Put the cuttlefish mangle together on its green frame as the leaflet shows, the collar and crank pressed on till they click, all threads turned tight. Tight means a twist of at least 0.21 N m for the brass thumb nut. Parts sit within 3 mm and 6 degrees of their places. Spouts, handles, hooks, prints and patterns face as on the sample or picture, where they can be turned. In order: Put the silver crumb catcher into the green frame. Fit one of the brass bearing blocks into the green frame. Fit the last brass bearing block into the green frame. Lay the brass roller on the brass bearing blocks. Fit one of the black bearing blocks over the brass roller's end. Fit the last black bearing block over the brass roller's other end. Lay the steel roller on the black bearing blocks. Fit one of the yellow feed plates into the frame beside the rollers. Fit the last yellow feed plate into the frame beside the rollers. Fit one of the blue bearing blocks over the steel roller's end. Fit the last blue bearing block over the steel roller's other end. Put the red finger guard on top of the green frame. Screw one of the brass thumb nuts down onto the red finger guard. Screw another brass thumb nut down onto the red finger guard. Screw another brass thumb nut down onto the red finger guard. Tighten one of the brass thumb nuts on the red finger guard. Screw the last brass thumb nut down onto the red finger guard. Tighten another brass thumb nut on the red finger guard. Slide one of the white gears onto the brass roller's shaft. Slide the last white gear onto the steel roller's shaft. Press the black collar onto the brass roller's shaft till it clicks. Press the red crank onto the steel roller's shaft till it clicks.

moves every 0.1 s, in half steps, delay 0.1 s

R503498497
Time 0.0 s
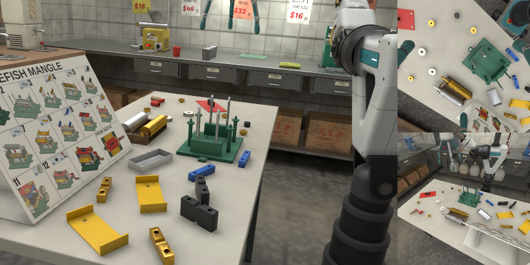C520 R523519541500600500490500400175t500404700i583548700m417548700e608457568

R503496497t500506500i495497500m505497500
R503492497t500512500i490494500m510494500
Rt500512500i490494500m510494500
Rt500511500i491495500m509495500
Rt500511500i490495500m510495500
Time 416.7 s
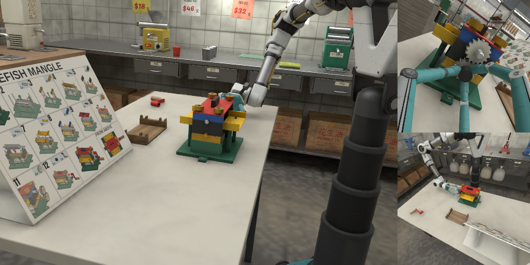C520 R522591532470505405405495530016t500489698i513510698m487509698e591513630

R493496469t500536482i453471472m547471471
hold
hold
hold
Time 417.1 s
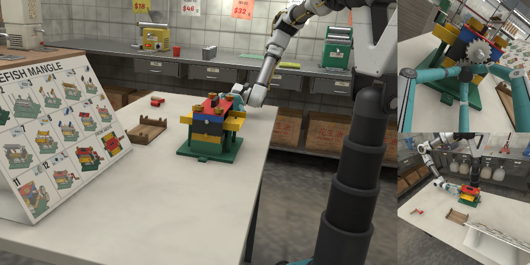C520 R522591532469505405405495530015t500490697i513510698m487508698e592514630

R495494476
R495494482
R498496490
R500496497
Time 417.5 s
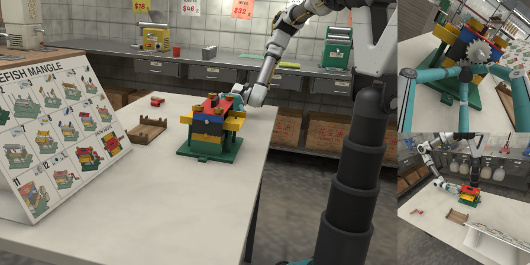C520 R523591532469505405405495530015t500490696i513510698m487508699e591513630

R501496501
R502496504
R502496504
Rt500534483i455470472m550473470
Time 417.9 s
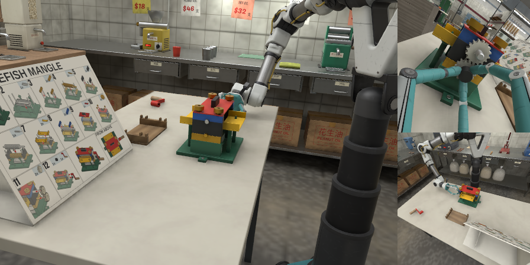C520 R523590532470505405405495530016t500490697i511512698m485505699e591512630

Ri457467473m552476470
Ri460465473m553478469
Ri461465473m554480469
hold
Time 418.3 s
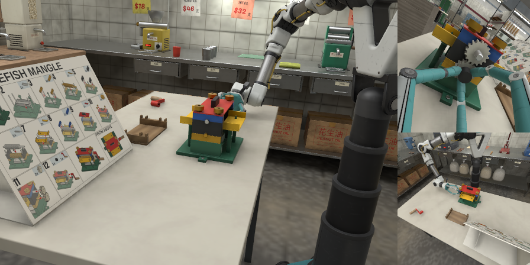C520 R523590533470506405405495530016t500489697i509512698m484504699e591512630

Ri461464473m554480469
hold
hold
Ri460465473m554480469
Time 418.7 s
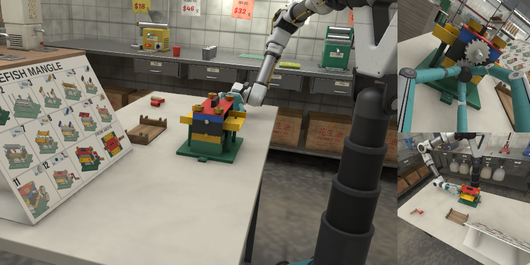C520 R523590533470506405405495530016t500489697i511511698m485505699e591512630

Rt499534484i461465474m553481470
Rt499531486i465467477m550484474e492494500
Rt499529488i467469480m546485477e476486500
R503496500t499527489i465473481m541482479e463478499
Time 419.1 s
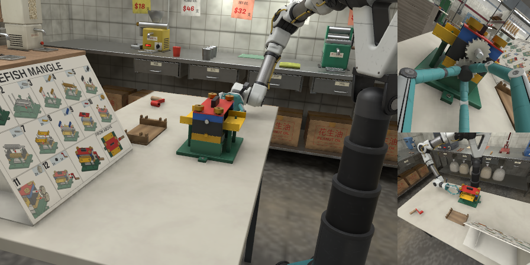C520 R523591533470506405405496530016t500490697i519499698m494514698e590512630

Rt499525490i459488482m530474482e456474497
Rt500523491i457496483m520468484e459474497
Rt500522491i456499484m518466484e465476497
Ri456501484m517464484e470480497
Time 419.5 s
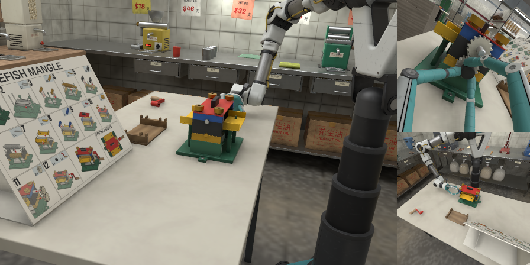C520 R523592533470506405405496530017t500491697i519496698m497515698e583508630

Ri456503484m518464483e473482497
Ri456504484m519463483e476484497
Ri458497483m527469482
Rt500522491i470481485m537488483e484494496
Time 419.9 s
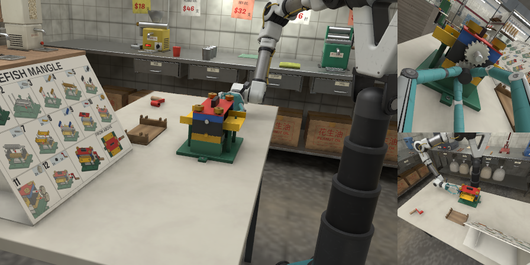C520 R523589532470504405405495530013t500493696i505516697m493487693e579505629

Rt500520492i474474485m528502490e483496495
Rt500516494i478481489m521496492
R496510502t500506498i490494497m509500498
R496510499t500499500i498503500m499500500
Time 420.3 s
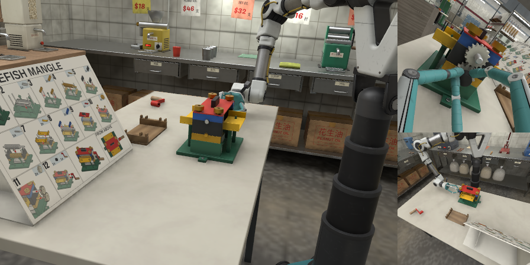C520 R523589532470505405405495530012t500493696i507513698m492487694e576504629

R494508497i499503499
Rt500499499i498503498m499502499
R497504497t500499499i499502499m500503499
Rt500496500i503502500m496507501
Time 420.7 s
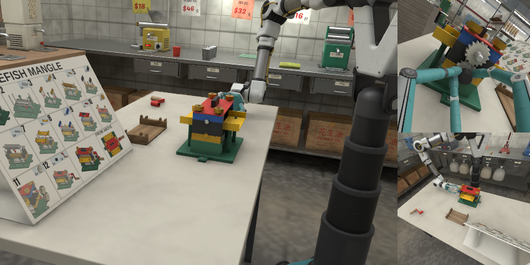C520 R523590532470505405405495530019t500489696i508518698m489486693e576504629

Rt500486502i513501501m489517504
Rt500481503i516499502m486518505
R503498506t500487502i511497501m487520504
R508498518t500496501m495512502
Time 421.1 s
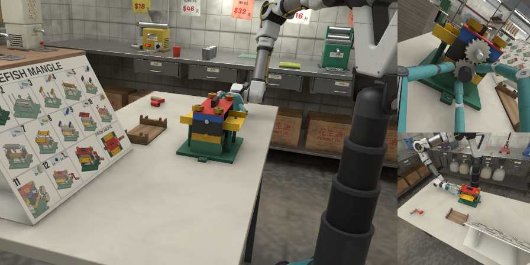C520 R522590533470506405405495530043t500471699i523517699m475507698e576504629

R516498539t500501500i501498500m500507501
R518498557501500501500
R499494572515492516500t500501500
R472492580531480534500
